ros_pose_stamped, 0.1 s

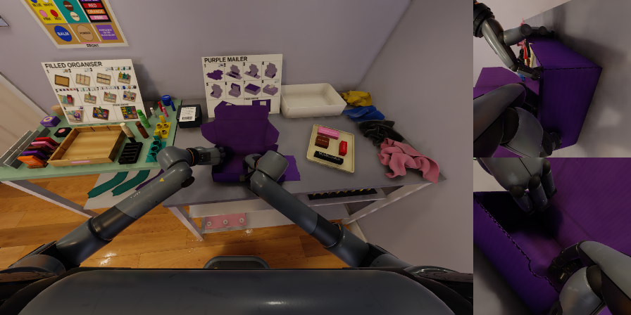R 474 -56 19, -3 3 -100, 97 26 -2, 61, tips 17 8 123, 27 88 124, 6 82 123, -16 80 121. L 546 98 50, 74 0 -67, 1 100 1, 6, tips 17 -42 122, 25 -66 124, 6 -64 124, -14 -61 121. Base. Head 0 53. Camera 123 0 591, 61 0 -79, 0 -100 0
right_pose: {position: {x: 0.4738, y: -0.0560, z: 0.0187}, orientation: {x: -0.609, y: -0.793, z: -0.002, w: 0.018}}
right_gripper: {position: 0.0606}
right_thumb: {thumb_x: 0.0169, thumb_y: 0.0076, thumb_z: 0.1235}
right_index: {index_x: 0.0273, index_y: 0.0876, index_z: 0.1244}
right_middle: {middle_x: 0.0056, middle_y: 0.0818, middle_z: 0.1233}
right_ring: {ring_x: -0.0155, ring_y: 0.0799, ring_z: 0.1212}
left_pose: {position: {x: 0.5463, y: 0.0978, z: 0.0500}, orientation: {x: 0.007, y: 0.915, z: 0.002, w: 0.404}}
left_gripper: {position: 0.0062}
left_thumb: {thumb_x: 0.0174, thumb_y: -0.0420, thumb_z: 0.1220}
left_index: {index_x: 0.0252, index_y: -0.0655, index_z: 0.1244}
left_middle: {middle_x: 0.0056, middle_y: -0.0638, middle_z: 0.1241}
left_ring: {ring_x: -0.0138, ring_y: -0.0611, ring_z: 0.1207}
base: {forward: 0.0000, left: 0.0000, turn_left: 0.000}
head: {pan: 0.000, tilt: 0.919}

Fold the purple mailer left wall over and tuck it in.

right_pose: {position: {x: 0.4715, y: -0.0589, z: 0.0076}, orientation: {x: -0.611, y: -0.791, z: 0.014, w: 0.029}}
right_gripper: {position: 0.0595}
right_thumb: {thumb_x: 0.0167, thumb_y: 0.0087, thumb_z: 0.1236}
right_index: {index_x: 0.0273, index_y: 0.0867, index_z: 0.1250}
right_middle: {middle_x: 0.0056, middle_y: 0.0825, middle_z: 0.1241}
right_ring: {ring_x: -0.0159, ring_y: 0.0804, ring_z: 0.1211}
left_pose: {position: {x: 0.5486, y: 0.0982, z: 0.0539}, orientation: {x: 0.004, y: 0.914, z: 0.002, w: 0.405}}
left_gripper: {position: 0.0002}
left_thumb: {thumb_x: 0.0220, thumb_y: -0.0747, thumb_z: 0.1025}
left_index: {index_x: 0.0233, index_y: -0.0444, index_z: 0.1166}
left_middle: {middle_x: 0.0056, middle_y: -0.0520, middle_z: 0.1192}
left_ring: {ring_x: -0.0128, ring_y: -0.0539, ring_z: 0.1187}
